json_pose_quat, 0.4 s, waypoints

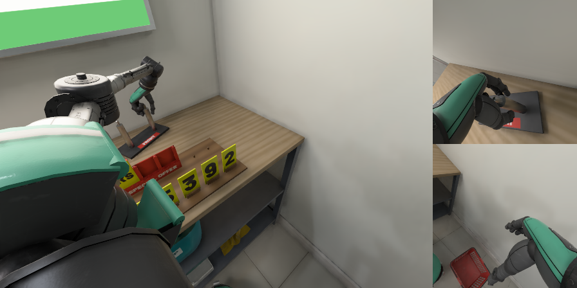R 249 -292 387, 0 0 -100, 99 17 0, 96, tips 15 -12 123, 21 106 124, 4 106 125, -13 107 122, -28 104 102. L 312 811 116, 2 0 -100, 69 -72 1, 31, tips 15 -24 124, 24 -69 125, 6 -70 125, -10 -40 66, -22 -40 58. Base. Head 48 36. Camera 115 65 480, 46 60 -65, 74 -67 -10
{"right": {"position": [0.249, -0.292, 0.387], "rotation": [0.000, 0.644, 0.765, -0.003], "gripper": 0.096, "thumb": [0.015, -0.012, 0.123], "index": [0.021, 0.106, 0.124], "middle": [0.004, 0.106, 0.125], "ring": [-0.013, 0.107, 0.122], "little": [-0.028, 0.104, 0.102]}, "left": {"position": [0.312, 0.811, 0.116], "rotation": [0.005, 0.927, 0.374, 0.007], "gripper": 0.031, "thumb": [0.015, -0.024, 0.124], "index": [0.024, -0.069, 0.125], "middle": [0.006, -0.070, 0.125], "ring": [-0.010, -0.040, 0.066], "little": [-0.022, -0.040, 0.058]}, "base": [0.000, 0.000, 0.000], "head": [0.836, 0.627]}

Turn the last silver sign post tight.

{"left": {"position": [0.312, 0.809, 0.115], "rotation": [0.006, 0.902, 0.431, 0.004], "middle": [0.006, -0.069, 0.125], "ring": [-0.010, -0.040, 0.065], "little": [-0.021, -0.039, 0.060]}, "head": [0.834, 0.625]}
